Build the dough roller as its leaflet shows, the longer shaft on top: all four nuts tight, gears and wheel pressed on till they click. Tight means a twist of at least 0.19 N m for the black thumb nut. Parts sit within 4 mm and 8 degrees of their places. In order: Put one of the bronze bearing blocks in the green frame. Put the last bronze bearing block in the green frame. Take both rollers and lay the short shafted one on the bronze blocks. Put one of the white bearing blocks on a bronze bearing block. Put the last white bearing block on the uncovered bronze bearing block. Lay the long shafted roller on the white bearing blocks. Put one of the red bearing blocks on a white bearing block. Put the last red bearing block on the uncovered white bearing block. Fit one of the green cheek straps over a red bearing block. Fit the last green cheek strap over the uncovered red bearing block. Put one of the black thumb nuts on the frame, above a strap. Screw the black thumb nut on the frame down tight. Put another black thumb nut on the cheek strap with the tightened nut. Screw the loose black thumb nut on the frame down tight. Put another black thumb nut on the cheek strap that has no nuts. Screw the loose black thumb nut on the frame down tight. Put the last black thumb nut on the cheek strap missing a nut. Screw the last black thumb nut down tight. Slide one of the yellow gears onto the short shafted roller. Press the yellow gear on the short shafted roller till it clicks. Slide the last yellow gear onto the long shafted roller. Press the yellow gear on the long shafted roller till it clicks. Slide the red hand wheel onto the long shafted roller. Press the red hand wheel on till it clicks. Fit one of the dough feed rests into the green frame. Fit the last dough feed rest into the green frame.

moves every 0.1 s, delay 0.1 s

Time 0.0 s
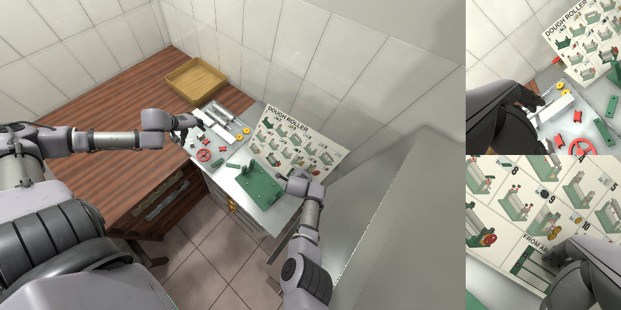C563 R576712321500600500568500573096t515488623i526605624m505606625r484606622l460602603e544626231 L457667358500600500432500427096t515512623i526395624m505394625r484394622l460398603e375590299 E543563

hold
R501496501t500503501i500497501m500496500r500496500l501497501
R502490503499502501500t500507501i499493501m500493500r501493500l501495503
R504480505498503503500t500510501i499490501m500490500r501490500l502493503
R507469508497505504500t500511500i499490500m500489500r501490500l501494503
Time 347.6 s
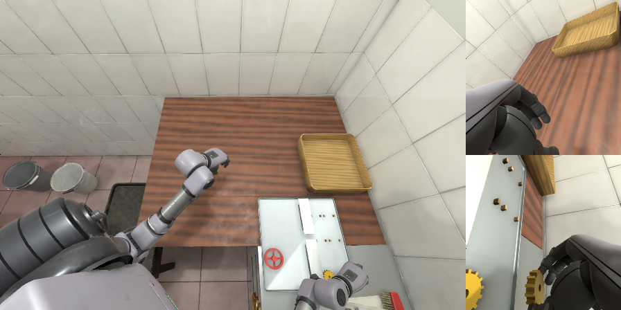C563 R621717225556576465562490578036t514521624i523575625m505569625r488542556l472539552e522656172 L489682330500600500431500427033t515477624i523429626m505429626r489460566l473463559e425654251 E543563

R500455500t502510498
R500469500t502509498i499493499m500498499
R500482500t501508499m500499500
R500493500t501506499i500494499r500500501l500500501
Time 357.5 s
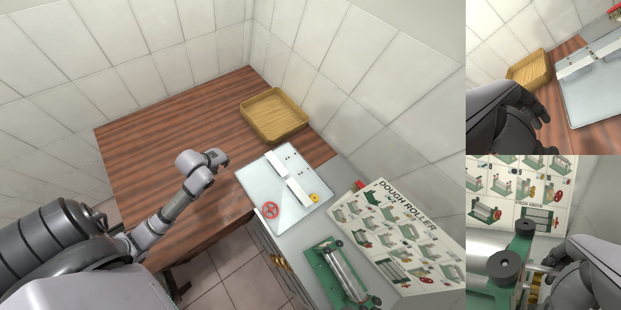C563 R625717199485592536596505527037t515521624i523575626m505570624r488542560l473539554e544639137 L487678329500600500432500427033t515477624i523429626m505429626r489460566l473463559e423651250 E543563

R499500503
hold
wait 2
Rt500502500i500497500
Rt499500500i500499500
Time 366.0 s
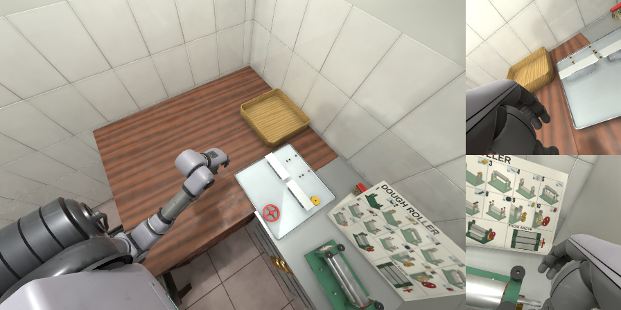C563 R622689194489596526598506520052t515513624i524580625m505580625r489540566l473538560e547621119 L484676328500600500432500427033t515477624i523429626m505429626r489460566l473463559e420649249 E543563

B531541501
B535546500
B538550500
B540552500
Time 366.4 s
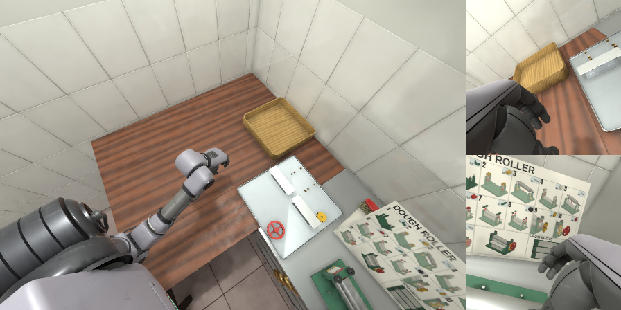C563 R624694194488596526598506521052t515513624i524580625m505580625r489540566l473538560e550626119 L486682327500600500432500427033t515477624i523429626m505429626r489460566l473463559e422654248 E543563

B541554500
B541555500
B541554501
B538549501
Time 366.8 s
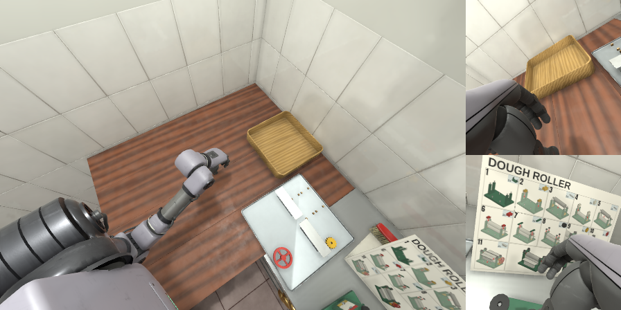C563 R629694196489596526598506520052t515513624i524580625m505580625r489540566l473538560e554627122 L491682331500600500432500427033t515477624i523429626m505429626r489460566l473463559e427654252 E543563

B535546500
B531541500
B527536500
B522529500
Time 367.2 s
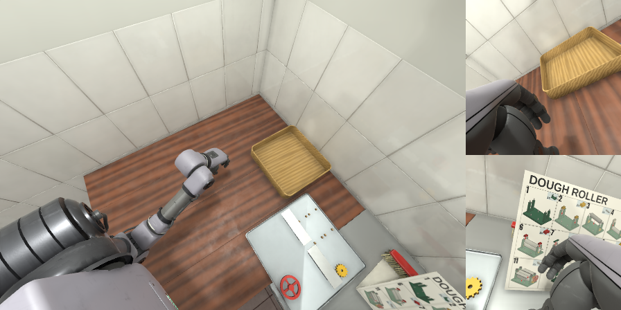C563 R625693198488596526598506521052t515513624i524580625m505580625r489540566l473538560e551625122 L486681331500600500432500427033t515477624i523429626m505429626r489460566l473463559e422653251 E543563

B516521500
B510513500
hold
hold
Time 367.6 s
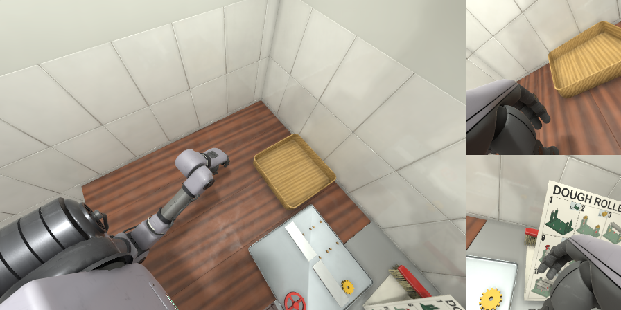C564 R624694191489596526598506520052t515513624i524580625m505580625r489540566l473538560e549626116 L486681326500600500431500427033t515477624i523429626m505429626r489460566l473463559e422654246 E543563

hold
hold
hold
hold
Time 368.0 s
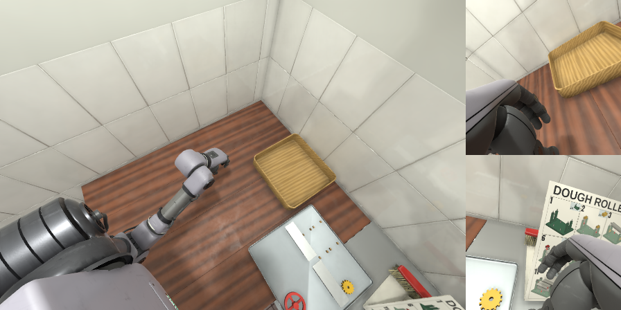C564 R624694190489596526598506520052t515513624i524580625m505580625r489540566l473538560e549626116 L486681325500600500431500427033t515477624i523429626m505429626r489460566l473463559e422654246 E543563

R499503504496502499500
R498507510491504498500
R496512518485507497500
R496515523481510496500
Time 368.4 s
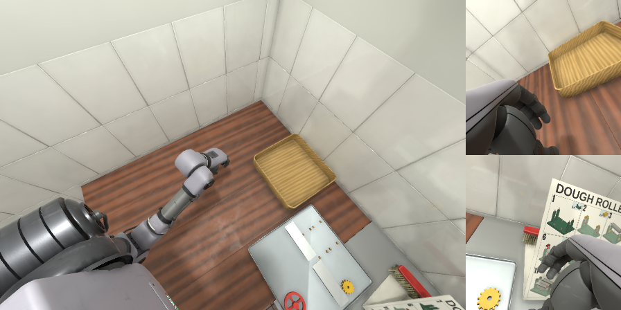C564 R624695192491598520598506517052t515513624i524580625m505581625r489540566l473538560e546633121 L486681325500600500431500427033t515477624i523429626m505429626r489460566l473463559e422654246 E543563

R495515524481510496500
R495513520483508497500
R496512516485507497500
R497512517485507497500
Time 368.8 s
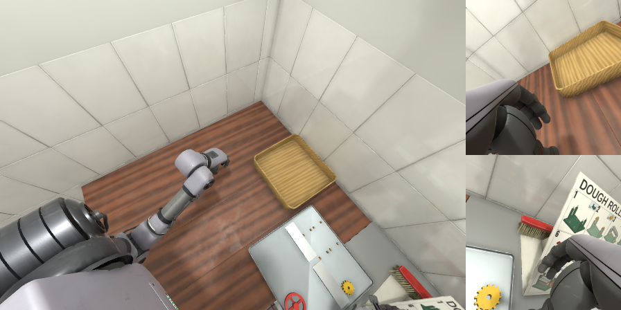C564 R622701200496600495600504502052t515513624i524580625m505581625r489540566l473538560e536650150 L486681325500600500431500427033t515477624i523429626m505429626r489460566l473463559e422654246 E543563

R496515521482509497500
R496517524480510496500
R496514521483508496500
R497509514488505497500
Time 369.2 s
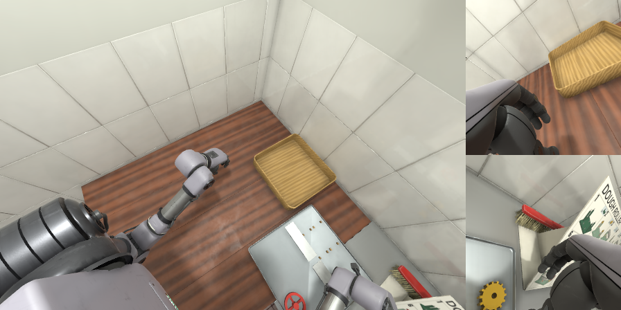C564 R621706206498596474600499491052t515513624i524580625m505581625r489540566l473538560e533654175 L486681325500600500431500427033t515477624i523429626m505429626r489460566l473463559e422654246 E543563

R499504505494502499500
hold
R500501500500500500500
hold
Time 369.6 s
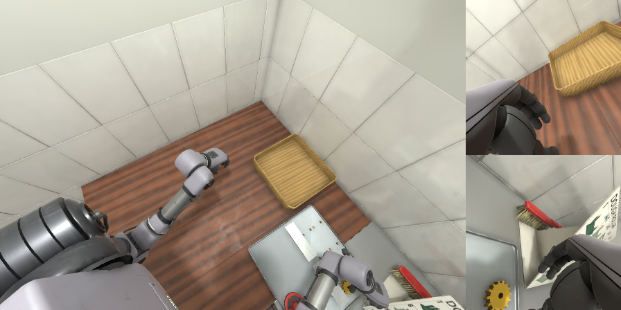C564 R620710211499591459599494485052t515513624i524580625m505581625r489540566l473538560e533653184 L486681325500600500431500427033t515477624i523429626m505429626r489460566l473463559e422654246 E543563

R500500500
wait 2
R500500499
hold
R500500499
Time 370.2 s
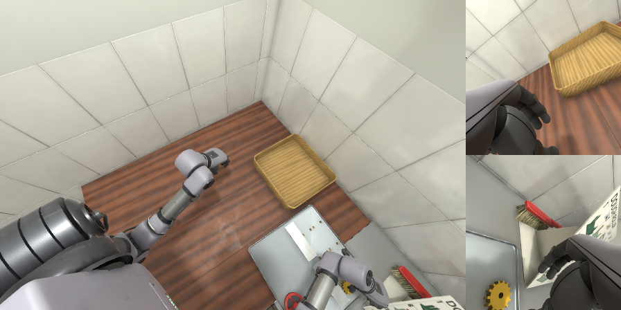C564 R620710211499591460599494485052t515513624i524580625m505581625r489540566l473538560e533653184 L486681325500600500431500427033t515477624i523429626m505429626r489460566l473463559e422654246 E543563

hold
hold
R500509500
R500520500
R500532500
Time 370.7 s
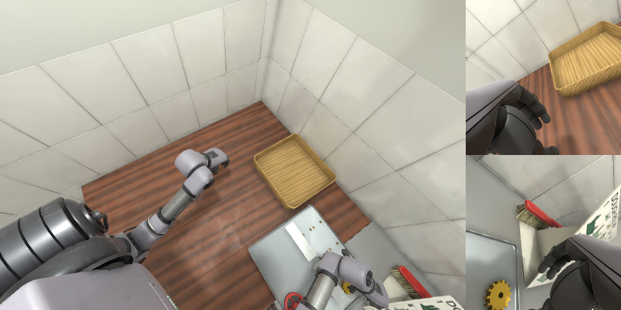C564 R620711211499591460599494485052t515513624i524580625m505581625r489540566l473538560e533653184 L486681325500600500431500427033t515477624i523429626m505429626r489460566l473463559e422654246 E543563

R500539501
R499537500
R499527500
R500517500
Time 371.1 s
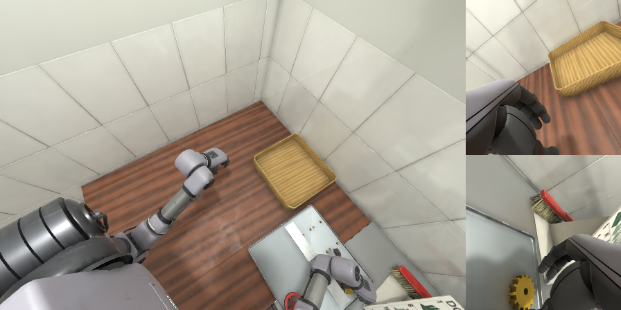C564 R620726211499591459599494485052t515513624i524580625m505581625r489540566l473538560e537652187 L486681325500600500431500427033t515477624i523429626m505429626r489460566l473463559e422654246 E543563

R500509500
R500504500
hold
hold
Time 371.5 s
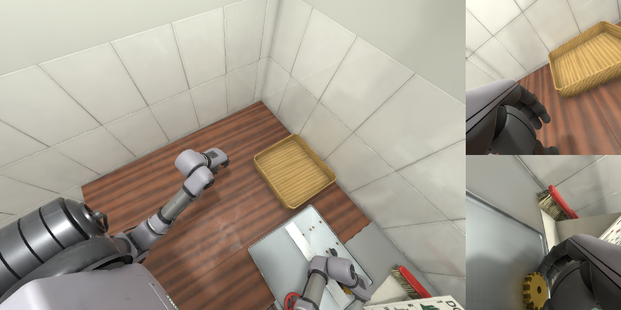C564 R620731211499591459599494485053t514513624i524580625m505581625r489540566l473538560e538652189 L486681325500600500431500427033t515477624i523429626m505429626r489460566l473463559e422654246 E543563

Rt501503500i500498500m500498500
Rt501506500i500495500m500495500
Rm500495500
Rm500495500
Rt501505500i500495500m500495500
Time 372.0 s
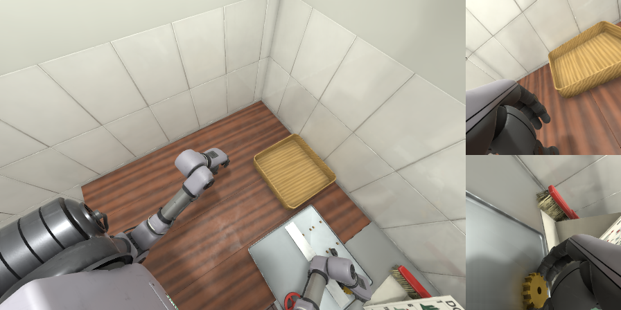C564 R620731211499591460599494485046t514516624i523578625m505576625r489540566l473538560e538652189 L486681325500600500431500427033t515477624i523429626m505429626r489460566l473463559e422654246 E543563

Ri500495500
Rt501504500
Rt501504499m500497499
Rt502517497i499492498m500492497r500501498l500500498
Rt503528493i499486497m500487495r500500497
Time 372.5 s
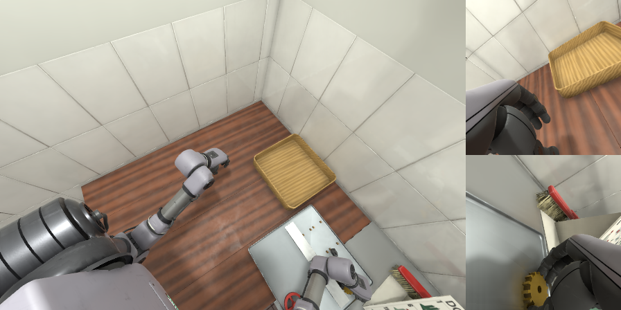C564 R620731211500592460599494485040t514518624i523575626m505572626r489540566l473538560e538652189 L486681325500600500431500427033t515477624i523429626m505429626r489460566l473463559e422654246 E543563

Rt503529492i499484496m500487495l500500497
Rm500488496r500500497
Rt503525493i499485497m500489497r500500497l500500498
Rt502518496i499489498m500492499l500500498
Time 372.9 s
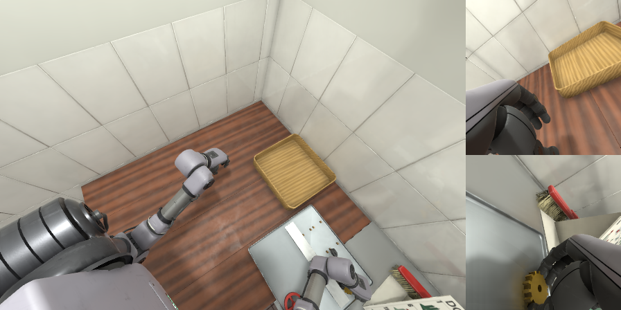C564 R620731211500591460599494485036t514521624i523574625m505570624r489540562l473538557e538652189 L486681325500600500431500427033t515477624i523429626m505429626r489460566l473463559e422654246 E543563

Rt502515497i499491499m500494499r500500497l500500498
Rt502513498i499492499m500495500l500500498
R498501499t501510498i499493499m500496500r500501497l500501498
R498498499t501509499i500494499m500497500r500501497l500501498
R498492499t501508499i500495499m500498500l500501498
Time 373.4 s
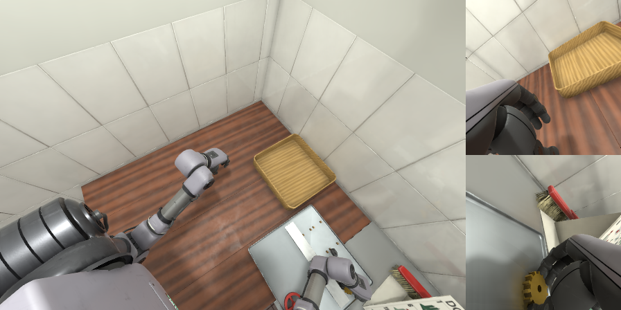C564 R620731211500591459599494485037t514520624i523575625m505569625r489540559l473538554e538652189 L486681325500600500431500427033t515477624i523429626m505429626r489460566l473463559e422654246 E543563

R499478500t501505499i500496499m500499500r500501499l500501498
R500465500t501504499m500501500l500501499
R501453500i500495499r500501502l500500501
R500446500499500500500t501507499i500493499m500499499r500500502
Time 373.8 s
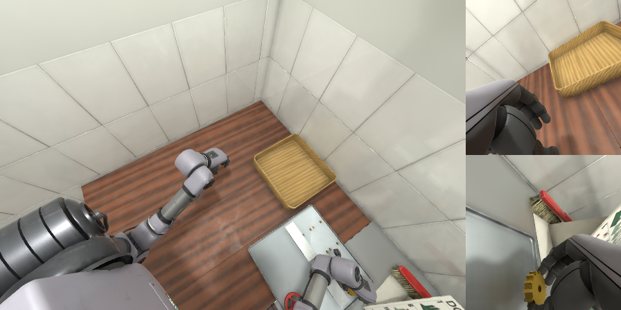C564 R620722211499592460599494485037t514520624i523575625m505569625r488542557l472540552e535653186 L486681325500600500431500427033t515477624i523429626m505429626r489460566l473463559e422654246 E543563

R500447500t501512498i499491499m500497499r500500501l500500501
R500451500t502519496i499488498m500494498r500500499l500500499
R500462500r500501498l500501499
R500475500m500493498l500501498
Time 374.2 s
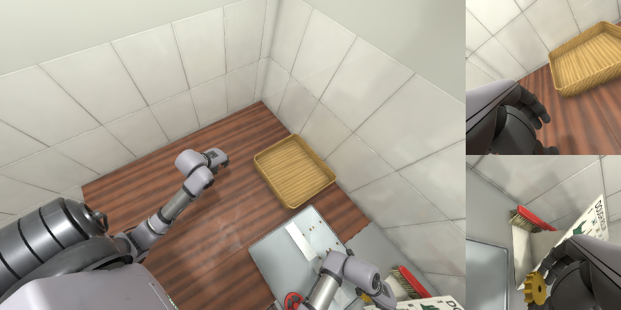C564 R620700211500591460599494485036t514521624i523574625m505569625r488542558l472539553e532654183 L486681325500600500431500427033t515477624i523429626m505429626r489460566l473463559e422654246 E543563

R500488500t502516497i499489498m500494499
Rt502515497i499490498
R501500500t502511498i499492499m500496499r500500499
Rt502508499i500494499m500498499
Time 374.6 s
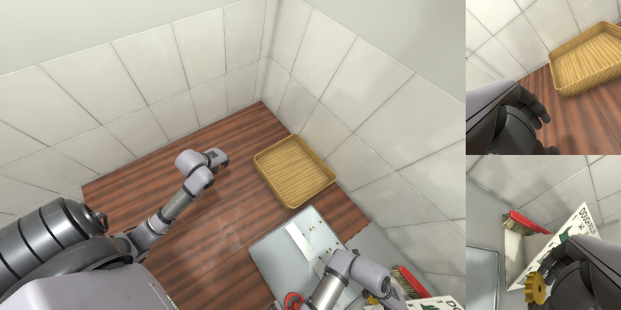C564 R620693211499591459599494485036t514521624i523575625m505569625r488543556l472540551e532654183 L486681325500600500431500427033t515477624i523429626m505429626r489460566l473463559e422654246 E543563

Rt502506499i500495499m500499499
Rr500500501l500499501
Rt501505499m500499500r500499502 B498496496
Rt500508499i499493499 B493486486
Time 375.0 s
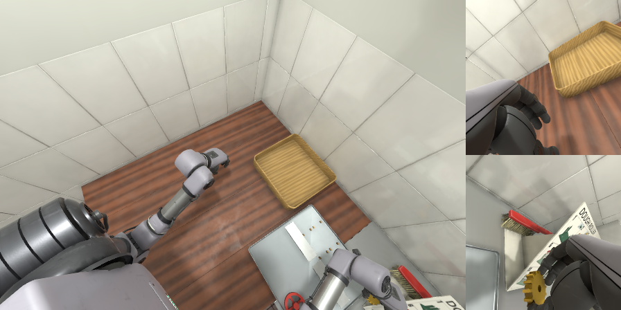C564 R620693211499591459599494485037t515520624i523575625m505569625r488543556l472540551e533654183 L486681325500600500431500427033t515477624i523429626m505429626r489460566l473463559e422654246 E543563

Rt501510499i499492499m500498500 B487473471
Rt501511498r500501499 B481461457
Rl500501499 B476453448
Rt501508498i500494499 B474450445
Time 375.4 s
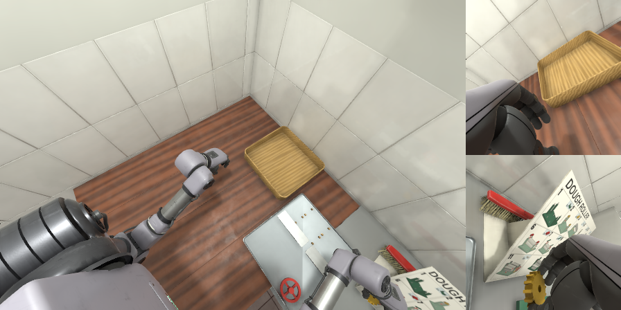C563 R624692209499591459598494484036t514520624i523575625m505569625r488542557l472539552e537652182 L492680325500600500430500428033t515477624i523429626m505429626r489460566l473463559e427652246 E543563

Rt501507499m500499499 B475452447
Rt501506499l500500501 B478458454
Rm500499500r500500501 B483467464
Rt501509499i500493499 B490481478
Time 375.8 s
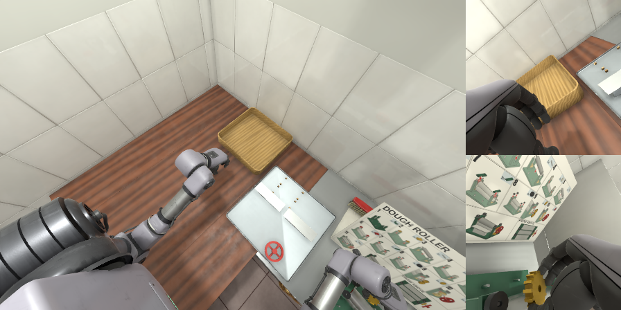C563 R620693209499591459598494483037t514520624i523575625m505569625r488543556l472540551e532654183 L488681325500600500430500428033t515477624i523429626m505429626r489460566l473463559e423654247 E543563

Rt501510499i499492499m500498500r500499500
Rr500500499l500500499
Rt501508499i500493499
Rt501507499i500495499m500499500
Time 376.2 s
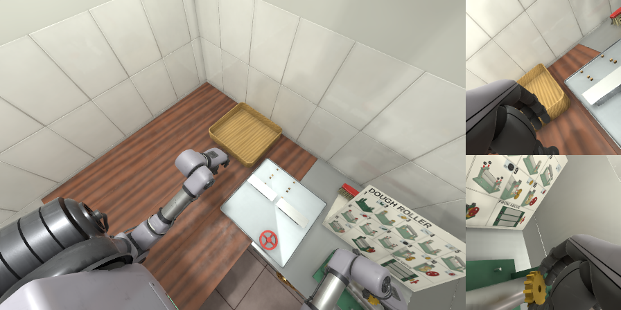C563 R622692218499591459599494485036t514520624i523575625m505569625r488542557l472540552e535653189 L488681331500600500432500427033t515477624i523429626m505429626r489460566l473463559e425653252 E543563

Rt501505499r500500501l500500501
Rt501504500i500496500m500501500r500499502l500499502
Rr500499503
Ri500495500l500499502
